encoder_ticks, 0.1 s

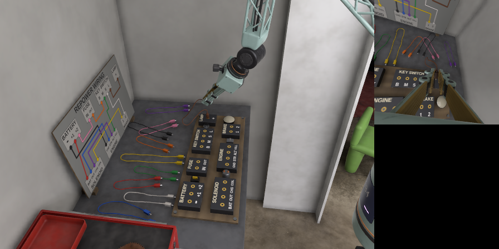R joints 40 51 122 -16 -30 -22, 702 -496 206, 54 -27 -80, -11 -96 25, 13. Torso joints 332. Base. Camera 528 738 1027, 17 -77 -61, -98 -18 -6
2498,2624,3436,1869,1708,1803,13,332,0,0,2048

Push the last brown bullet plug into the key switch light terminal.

2522,2668,3489,1827,1505,1869,0,332,0,0,2048
